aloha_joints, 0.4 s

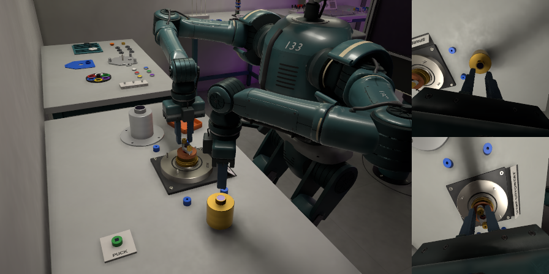R joints 98 21 -102 106 -85 79 -3, 394 -29 102, 0 1 -100, -100 5 0, 22. L joints 98 56 -97 119 -86 88 -145, 393 216 129, 0 0 -100, 47 88 0, 23. Torso joints 399. Base. Camera 676 739 593, -36 -78 -51, -91 40 2
[1.712, 0.974, -1.692, 2.077, -1.500, 1.529, -2.529, 0.21, 1.717, 0.368, -1.778, 1.858, -1.483, 1.379, -0.053, 0.20, 0.399, 0.000, 0.000, 0.000]

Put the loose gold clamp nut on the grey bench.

[1.712, 0.974, -1.692, 2.077, -1.500, 1.529, -2.529, 0.21, 1.726, 0.365, -1.789, 1.857, -1.477, 1.370, 0.815, 0.20, 0.399, 0.000, 0.000, 0.000]
